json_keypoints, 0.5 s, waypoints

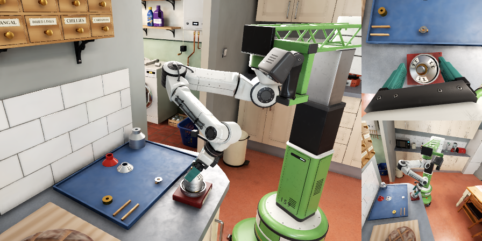R 661 -4 114, 36 -41 -84, -75 -67 0, 83. Base. Camera 1120 692 689, -46 -79 -40, -87 50 1
{"arm": {"points": [617.3, 45.3, 214.8, 699.7, 30.9, 114.4, 622.5, -38.0, 114.3]}, "base": [0.0, 0.0, 0.000]}

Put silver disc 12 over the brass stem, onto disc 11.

{"arm": {"points": [662.7, -30.2, 242.4, 745.3, -43.9, 142.0, 668.7, -113.5, 141.9]}, "base": [0.1, 0.1, 0.000]}
